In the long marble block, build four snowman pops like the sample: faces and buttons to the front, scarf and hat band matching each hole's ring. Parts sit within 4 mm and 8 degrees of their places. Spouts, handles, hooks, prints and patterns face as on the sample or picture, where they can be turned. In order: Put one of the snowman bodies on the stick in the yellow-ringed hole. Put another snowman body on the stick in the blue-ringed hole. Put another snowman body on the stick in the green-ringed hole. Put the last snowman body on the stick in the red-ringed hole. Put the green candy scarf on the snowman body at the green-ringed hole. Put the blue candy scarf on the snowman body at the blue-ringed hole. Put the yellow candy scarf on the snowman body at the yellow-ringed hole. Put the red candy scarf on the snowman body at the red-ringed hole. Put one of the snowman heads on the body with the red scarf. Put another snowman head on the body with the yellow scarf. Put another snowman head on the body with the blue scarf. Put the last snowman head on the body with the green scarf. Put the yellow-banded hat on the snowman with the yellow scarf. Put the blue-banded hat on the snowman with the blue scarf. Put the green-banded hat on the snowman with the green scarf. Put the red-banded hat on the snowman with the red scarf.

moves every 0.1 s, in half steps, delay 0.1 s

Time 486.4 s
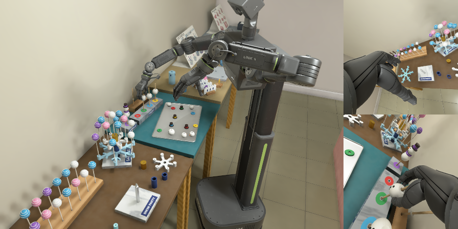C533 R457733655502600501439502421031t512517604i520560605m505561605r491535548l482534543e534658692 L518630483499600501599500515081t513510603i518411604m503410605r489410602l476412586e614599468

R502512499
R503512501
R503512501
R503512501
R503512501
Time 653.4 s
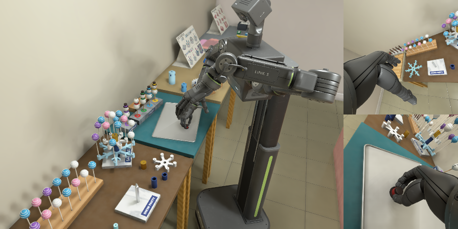C533 R528762616500600500422500438015t513526604i520553605m506554604r492534554l482533549e572667680 L520630453499600501598500517081t513510603i518411604m503410605r489410602l476412586e615599441

R500474500r500500497l501500498
R495446503500502500500l501500498
R475416509500506500500m500496499r500500498
R451394515500508500500r500500498l500500498
R426388523500510500500r500500498l500500498
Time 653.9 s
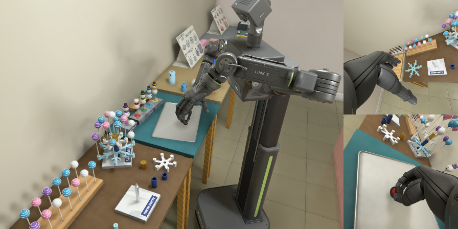C533 R524750617500600500420500440014t513527604i520552604m505553604r492534551l483533546e569658683 L520630453499600501598500517081t513510603i518411604m503410605r489410602l476412586e615599441

R408392528500514500500
R392400532498516501500r499501498l500501498
R384408534498516501500
R378416536500516500500
R376422537500518500500
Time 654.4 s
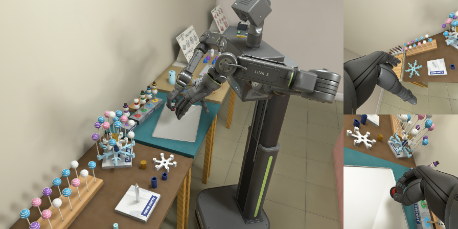C533 R501728624500600500414500449014t513527604i520552604m505553604r491534548l482534543e562646685 L520630453499600501598500517081t513510603i518411604m503410605r489410602l476412586e615599441

R372428537500518500500t500509498r500501499l500501499
R368432539498518501500
R366440538498518501500
R364446539499516503500i499495499m500495498r500501499
R364456539501516502500
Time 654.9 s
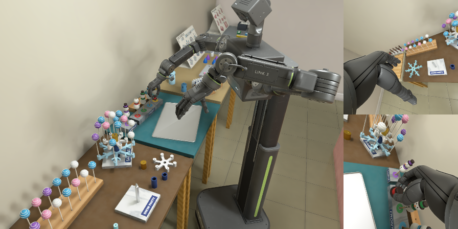C533 R472714632500600500408500461014t512527604i520552605m505554605r492535547l482535543e553651681 L520630453499600501598501517081t513510603i518411604m503410605r489410602l476412586e615599441

R368466539501514502500
R388480532501510502500
R413492525501508502500
R450498516
hold
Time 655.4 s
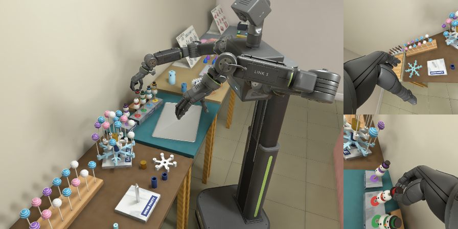C533 R449710639500600499406500467014t512527604i519552605m505553604r492536547l482535542e541658671 L519630453499600501598500517081t513510603i518411604m503410605r489410602l476412586e616599441

R496502505
hold
hold
R502500499
hold
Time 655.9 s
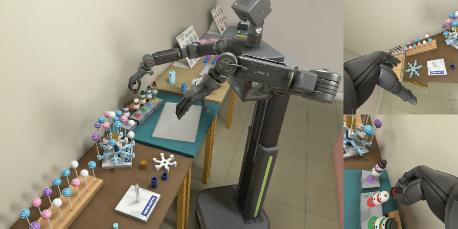C533 R448710639500600500405500468014t512527604i519552605m505553604r492536547l482535542e540658671 L520630453499600501598500517081t513510603i518411604m503410605r489410602l476412586e616599441

hold
hold
hold
R505514497
R505530493
R505538493
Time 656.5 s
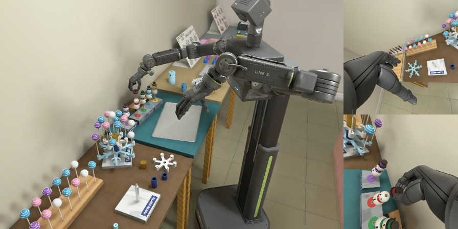C533 R448713639500600500405500468014t512527604i519552605m505553604r492536547l482535542e540659670 L520630453499600501598500517081t513510603i518411604m503410605r489410602l476412586e616599441

R503534496
R502524499
R504518500
R503514501
R503512501
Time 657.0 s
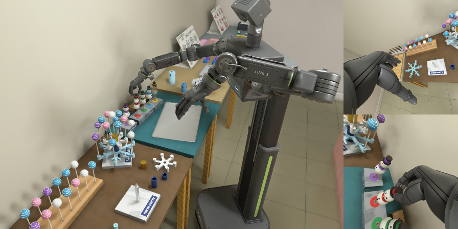C533 R448718638500600500405500468014t512527604i519552605m505553604r492536547l482535542e540662669 L520630453499600501598500517081t513510603i518411604m503410605r489410602l476412586e616599441

R503512501
R504514500
R504510500
hold
hold
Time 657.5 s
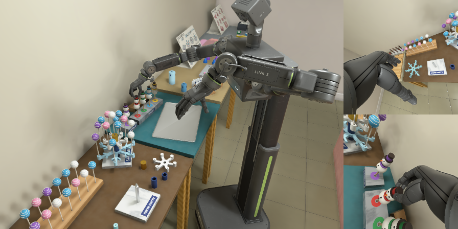C533 R449721638500600500405500468014t512527604i519552605m505553604r492536547l482535542e540663669 L520630453499600501598500517081t513510603i518411604m503410605r489410602l476412586e616599441

Rt500510497
hold
hold
Rt500505499i500498500m500497500
Rt501500500i500501500m500499500
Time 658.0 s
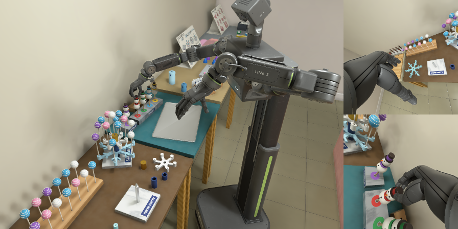C533 R449721638500600500405500468014t511527604i520552605m505554605r492536547l482535542e540663669 L520630453499600501598500517081t513510603i518411604m503410605r489410602l476412586e616599441

Rt501499500m500501500
Rt500498500i500502500m500502500
Rt500498500i500502500m500502500
Rt500498500i500503500m500503500
Rt500493500i500507500m500506500r500500502l500499501
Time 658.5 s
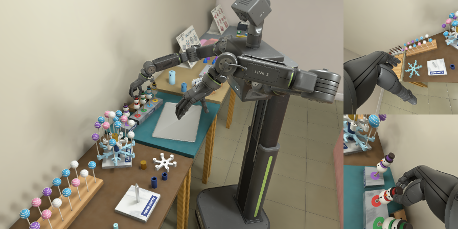C533 R449721638500600500405500468020t512524604i520555605m505557605r492536547l482535542e540663669 L520630453499600501598500517081t513510603i518411604m503410605r489410602l476412586e616599441

Rr500499503l500499504
Rt501495500r500498506
Ri500502500l500499505
Rr500500503
Rr500500502l501499502
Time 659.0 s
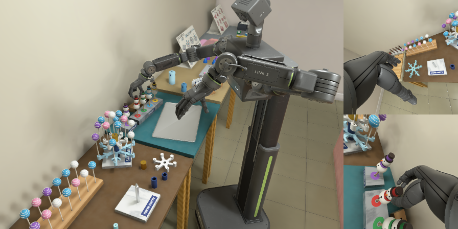C533 R449721638500600500405500468032t513517604i520562605m505562605r492534553l482533549e540663669 L520630453499600501598500517081t513510603i518411604m503410605r489410602l476412586e616599441

Rr500500502l501500501
Rl500500501
Rr500500501l500500501
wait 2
R503478501
R504460503e500478512
R509452511
R516458525
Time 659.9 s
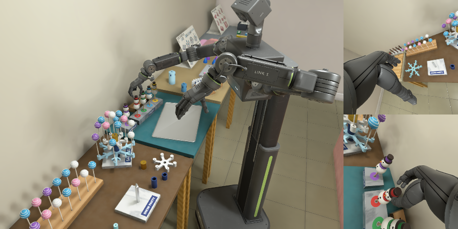C533 R449717638500600500405500468032t513517604i520562605m505562605r492534555l482533550e541660670 L519630453499600501598500517081t513510603i518411604m503410605r489410602l476412586e616599441

R533470555
R548480583
R560488608
R569492620
R570494626
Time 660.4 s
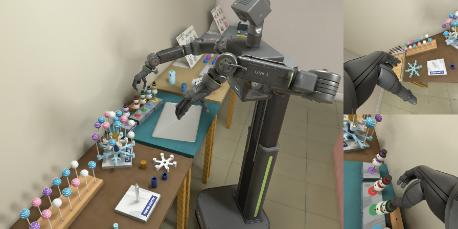C533 R457712654500600500405500468032t513517604i520562605m505562605r492534555l482533550e551650680 L520630453499600501598500517081t513510603i518411604m503410605r489410602l476412586e616599440

R570498626
R568502622
R565504617
R555506600
R544508576
